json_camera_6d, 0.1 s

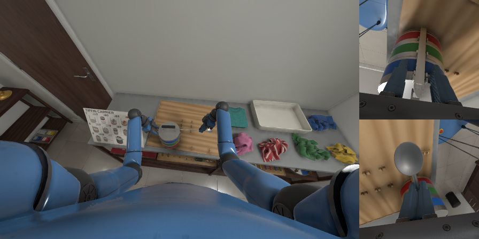R 152 75 852, -44 65 61, -4 67 -74, 5. L -167 84 874, 42 50 76, 0 -84 55, 40. Base. Camera 940, 0 -55 -84
{"right": {"position": [0.152, 0.075, 0.852], "rotation": [0.895, 0.353, 0.273, -0.039, 0.671, -0.740], "gripper": 0.005}, "left": {"position": [-0.167, 0.084, 0.874], "rotation": [-0.906, 0.228, 0.356, 0.004, -0.838, 0.546], "gripper": 0.040}, "base": [0.000, 0.000, 0.000]}

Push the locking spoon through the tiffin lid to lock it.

{"right": {"position": [0.150, 0.076, 0.852], "rotation": [0.891, 0.357, 0.281, -0.036, 0.672, -0.739], "gripper": 0.000}, "left": {"position": [-0.162, 0.085, 0.873], "rotation": [-0.899, 0.228, 0.374, 0.015, -0.837, 0.547], "gripper": 0.040}, "base": [0.000, 0.000, 0.000]}
